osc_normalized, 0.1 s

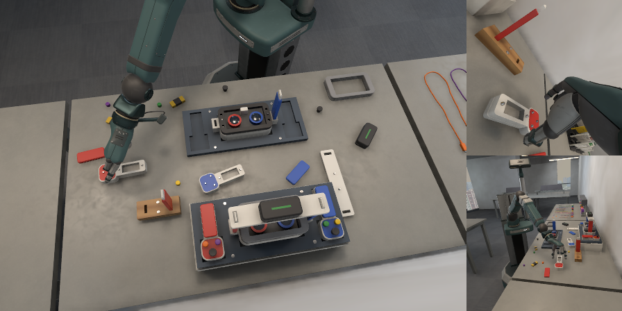R 743 236 66, 42 -14 -90, 73 64 24, 57, tips 15 -2 125, 15 95 125, 7 43 74. Base. Camera 684 658 826, -27 -28 -92, -77 64 3

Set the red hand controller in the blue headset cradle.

[0.011, -0.009, 0.001, 0.137, 0.051, -0.114, -0.16, 0.000, 0.000, 0.000, 0.000, 0.000, 0.000, 0.000, 0.000, 0.000, 0.000, 0.000, 0.000]
